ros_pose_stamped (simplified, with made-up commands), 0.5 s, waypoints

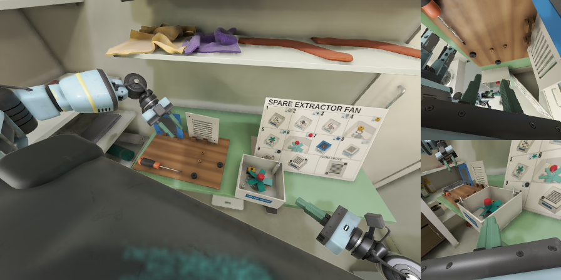R 368 -167 956, 47 84 -26, 87 -49 0, 0. L 425 324 1028, -5 -69 -72, 93 -29 21, 37. Base. Camera 114 32 1419, 61 27 -74, 41 -91 0
right_pose: {position: {x: 0.3681, y: -0.1670, z: 0.9562}, orientation: {x: -0.685, y: -0.402, z: -0.524, w: 0.308}}
right_gripper: {position: 0.0000}
left_pose: {position: {x: 0.4246, y: 0.3241, z: 1.0276}, orientation: {x: 0.768, y: 0.519, z: -0.232, w: 0.295}}
left_gripper: {position: 0.0370}
base: {forward: 0.0000, left: 0.0000, turn_left: 0.000}

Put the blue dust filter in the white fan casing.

right_pose: {position: {x: 0.3680, y: -0.1669, z: 0.9562}, orientation: {x: -0.685, y: -0.402, z: -0.524, w: 0.308}}
left_pose: {position: {x: 0.4453, y: 0.4603, z: 1.0581}, orientation: {x: 0.581, y: 0.680, z: -0.292, w: 0.338}}
base: {forward: 0.0002, left: 0.0000, turn_left: 0.000}
